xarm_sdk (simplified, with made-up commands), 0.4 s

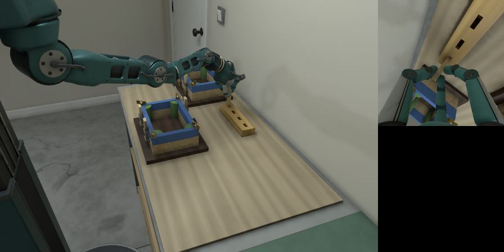R 728 318 125, 33 18 -93, -95 3 -32, 13, tips 0 -16 152, 13 8 152, -12 7 151. Base. Camera 202 -697 709, 26 79 -56, 95 -32 -2
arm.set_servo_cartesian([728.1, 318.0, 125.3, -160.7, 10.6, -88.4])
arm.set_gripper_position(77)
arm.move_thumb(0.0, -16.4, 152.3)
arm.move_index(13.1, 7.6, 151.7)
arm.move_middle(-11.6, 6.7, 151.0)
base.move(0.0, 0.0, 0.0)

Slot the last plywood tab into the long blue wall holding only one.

arm.set_servo_cartesian([728.0, 318.1, 149.2, -160.6, 10.6, -88.4])
arm.set_gripper_position(3)
arm.move_thumb(0.0, -8.6, 148.5)
arm.move_index(8.1, 1.6, 148.7)
arm.move_middle(-9.4, 4.6, 149.9)
base.move(0.1, 0.0, 0.0)
